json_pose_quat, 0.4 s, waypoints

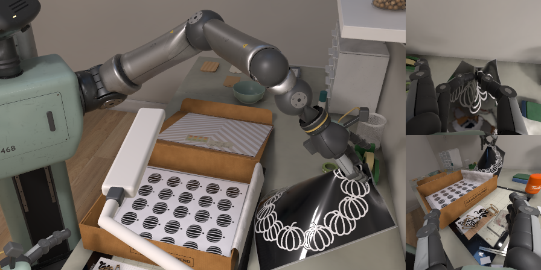R 556 -15 126, -5 97 -22, 99 3 -10, 126, tips 0 -75 145, 23 74 147, 0 74 147, -23 74 147. L 710 576 205, 49 51 -71, 71 -70 -1, 0, tips 0 12 144, 23 -88 141, 0 -5 143, -23 -88 141. Camera 1146 -97 766, -72 44 -54, 52 85 1
{"right": {"position": [0.556, -0.015, 0.126], "rotation": [0.472, -0.568, -0.538, -0.406], "gripper": 0.126, "thumb": [0.000, -0.075, 0.145], "index": [0.023, 0.074, 0.147], "middle": [0.000, 0.074, 0.147], "ring": [-0.023, 0.074, 0.147]}, "left": {"position": [0.710, 0.576, 0.205], "rotation": [0.151, -0.854, -0.357, -0.348], "gripper": 0.000, "thumb": [0.000, 0.012, 0.144], "index": [0.023, -0.088, 0.141], "middle": [0.000, -0.005, 0.143], "ring": [-0.023, -0.088, 0.141]}}

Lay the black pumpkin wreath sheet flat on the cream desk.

{"right": {"position": [0.556, -0.015, 0.125], "rotation": [0.473, -0.567, -0.538, -0.406]}, "left": {"position": [0.751, 0.618, 0.097], "rotation": [0.144, -0.859, -0.360, -0.334], "thumb": [0.000, 0.000, 0.138], "index": [0.023, -0.090, 0.140], "middle": [0.000, 0.008, 0.137], "ring": [-0.023, -0.090, 0.140]}}
